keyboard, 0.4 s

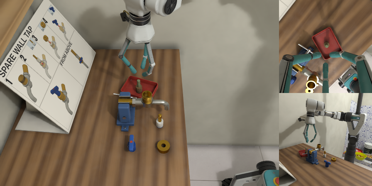R -21 644 685, -3 100 4, 99 2 13, 25, tips 0 -19 200, 17 9 200, -16 10 199. Base. Camera 777, -3 74 67, 100 4 0

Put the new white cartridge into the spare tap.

> d33 r15 s78 i5 e12 j3
